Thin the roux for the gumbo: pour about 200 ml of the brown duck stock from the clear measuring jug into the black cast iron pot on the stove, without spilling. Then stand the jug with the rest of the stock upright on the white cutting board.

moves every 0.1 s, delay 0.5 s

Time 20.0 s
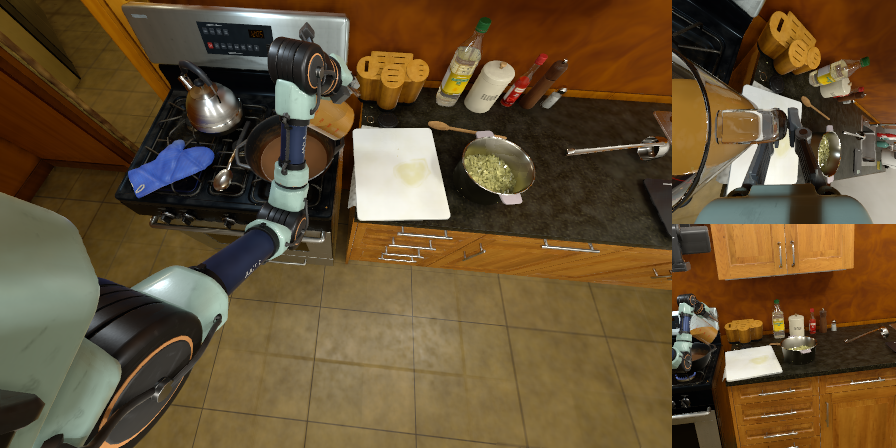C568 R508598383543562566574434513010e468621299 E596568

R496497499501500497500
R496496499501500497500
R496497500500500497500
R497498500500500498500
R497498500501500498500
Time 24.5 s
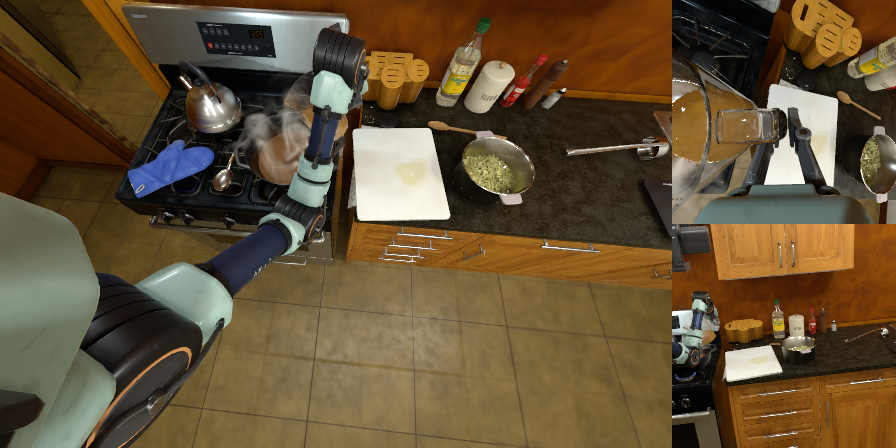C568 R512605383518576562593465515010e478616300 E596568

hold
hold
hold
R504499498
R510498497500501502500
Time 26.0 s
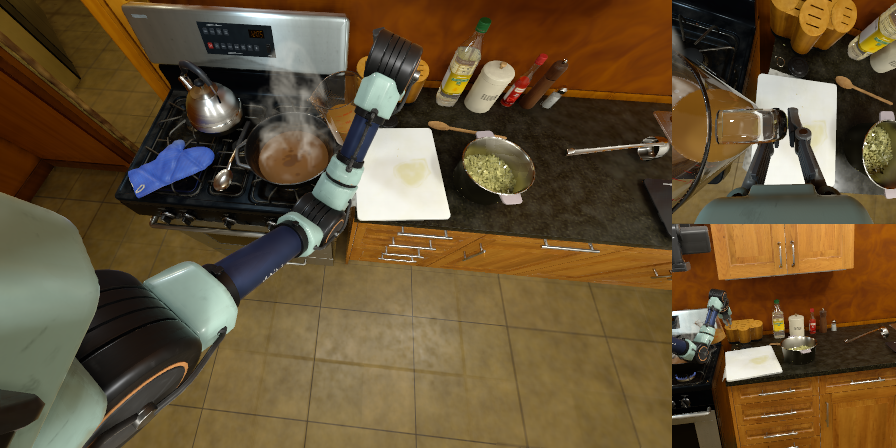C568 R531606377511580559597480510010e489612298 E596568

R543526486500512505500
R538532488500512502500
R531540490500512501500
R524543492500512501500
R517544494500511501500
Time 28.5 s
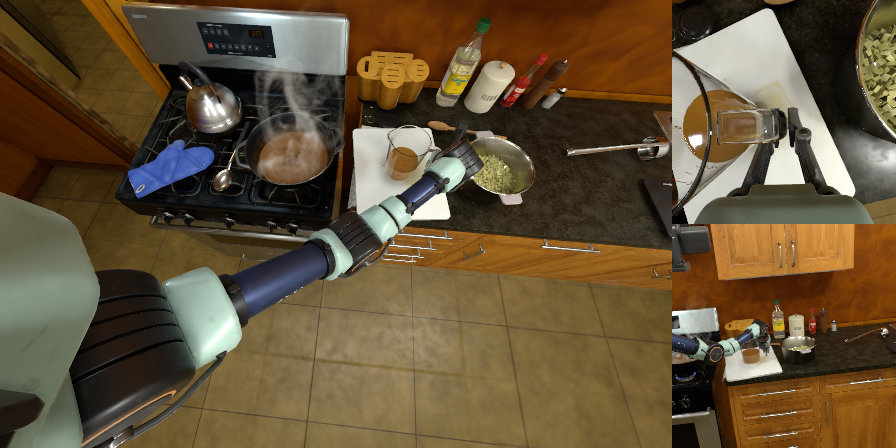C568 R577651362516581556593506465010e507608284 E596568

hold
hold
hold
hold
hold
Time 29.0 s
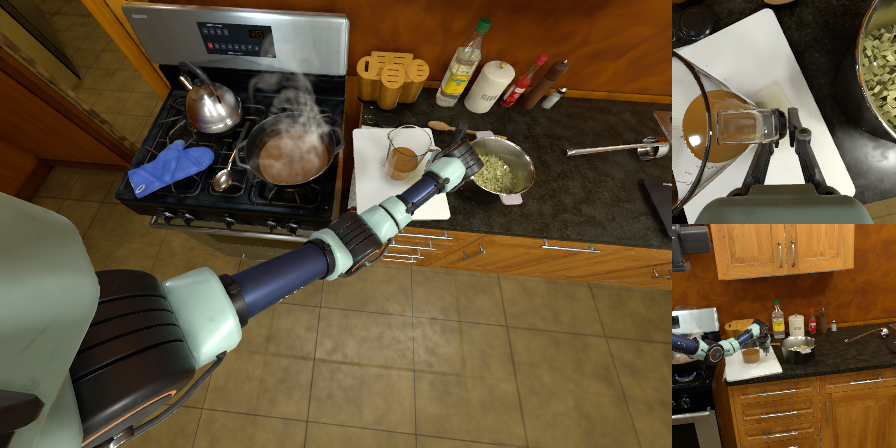C568 R577651362516581556593506465010e507608284 E596568

R500499498
R498498494
R496495487
R494490480
R494483474
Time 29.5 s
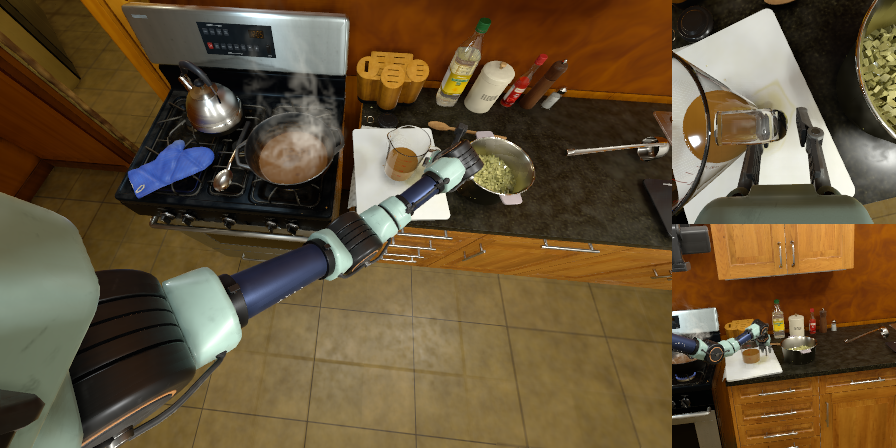C568 R577651362516581556593506465032e507609284 E596568

R492476469
R491471468
R492470471
R494473476
R495479483
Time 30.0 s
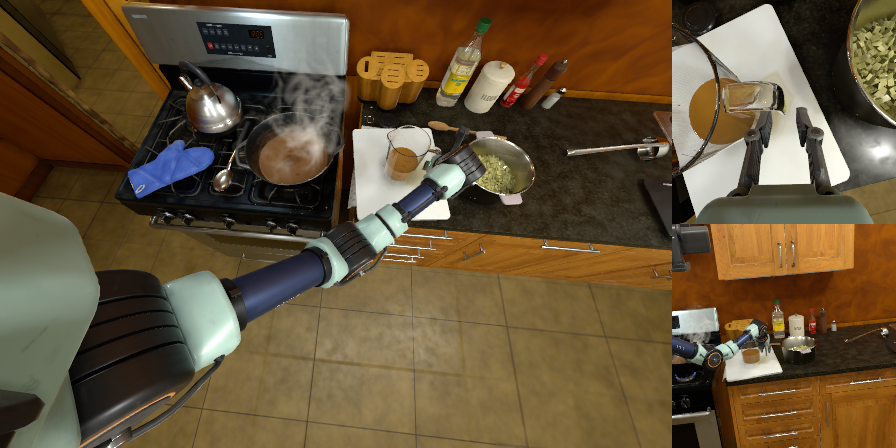C568 R575647355516581557593506464032e504613281 E596568

R497487490
R499494496
hold
hold
R500500500
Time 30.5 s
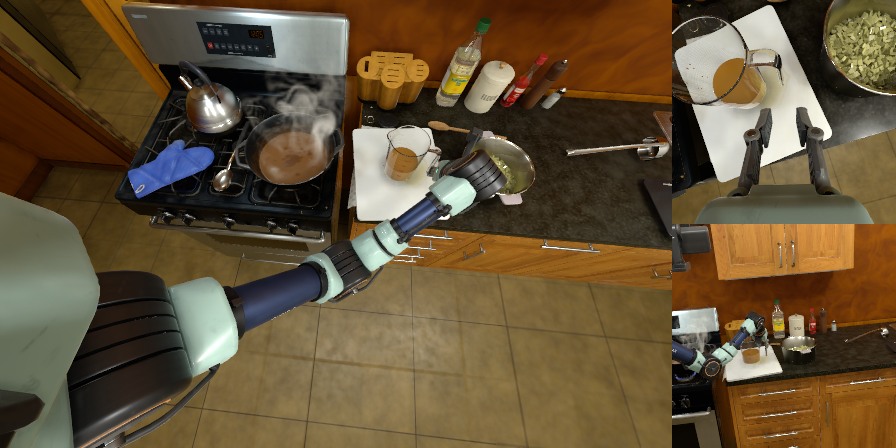C568 R571632340517581557593506464032e502619273 E596568

hold
hold
hold
hold
hold
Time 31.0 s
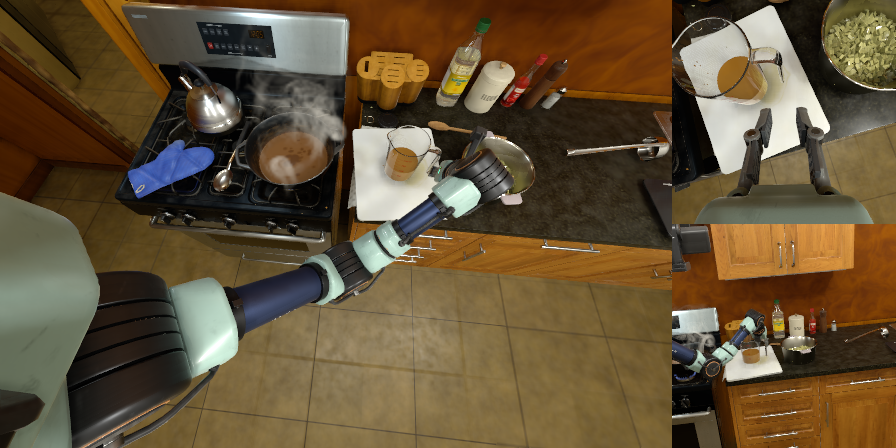C568 R571630338516581556593506465032e503619273 E596568

hold
hold
hold
hold
hold
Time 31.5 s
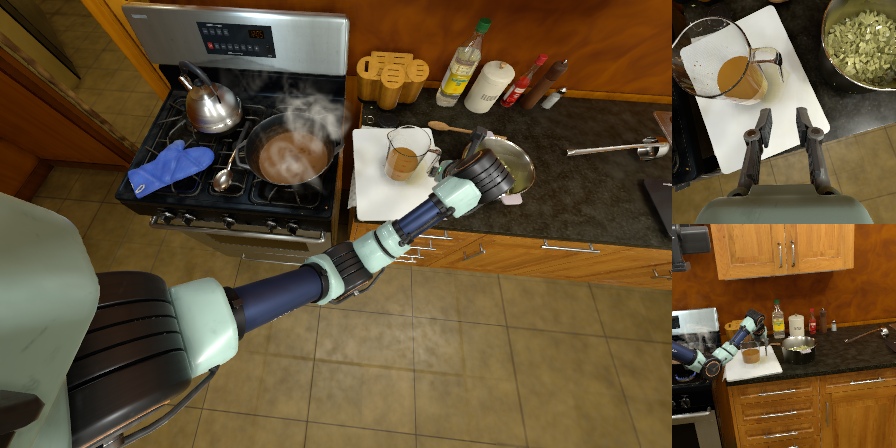C568 R571630338516581556593506465032e503619273 E596568

hold
hold
hold
hold
hold
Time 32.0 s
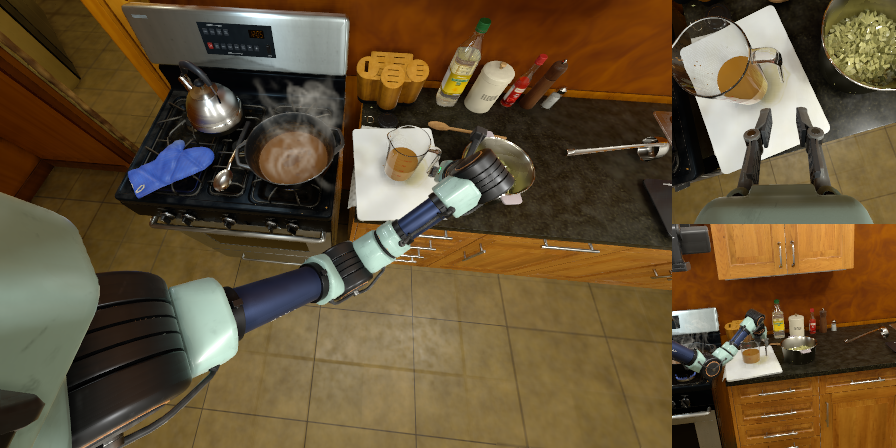C568 R571630338516581556593506465032e503619273 E596568

done
